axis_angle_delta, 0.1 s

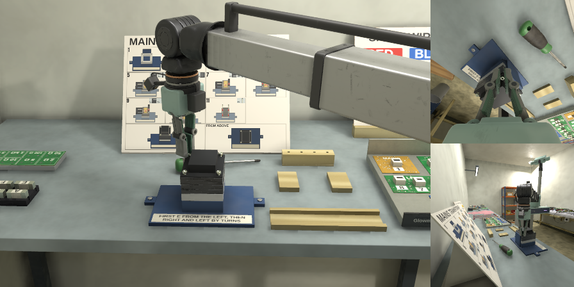R 683 -578 103, 0 0 -100, -60 -80 0, 8. Base. Camera 566 285 505, 6 -91 -41, -100 -6 -2

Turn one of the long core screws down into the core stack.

position: -0.6 -0.3 0.0; rotation: 0.00 0.00 -1.00 39.3; gripper: 0.0
